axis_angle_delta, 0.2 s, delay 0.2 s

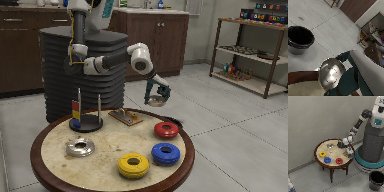R 498 -242 591, 1 1 -100, 57 82 1, 91, tips 15 -5 124, 24 102 125, 6 101 126, -10 43 56, -22 42 51. Base. Camera 775 -1247 1030, -29 88 -38, 94 34 6

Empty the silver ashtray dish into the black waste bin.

position: 0.1 0.5 0.1; rotation: 0.62 -0.37 0.69 0.1; gripper: 7.6; thumb: 0.1 2.3 0.1; index: -0.1 -1.4 0.3; middle: 0.0 -0.9 0.0; ring: 0.0 0.0 0.0; little: 0.1 -0.1 0.1
base: 0.0 0.0 0.0
